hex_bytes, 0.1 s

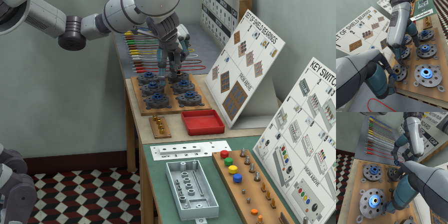R 0 666 1837, -2 100 -3, 37 4 93, 61, tips 22 2 153, 22 114 155, 9 54 93. L 26 647 1961, 0 100 0, -71 0 71, 6, tips 24 -38 134, 27 -74 136, 8 -56 78. Base. Camera 707, 0 40 92, 100 1 0

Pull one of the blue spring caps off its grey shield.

8028167A180380583C98A8008227F38017DE7F58008008007868E17F7800800800FFF800800800800800800800800800800800800
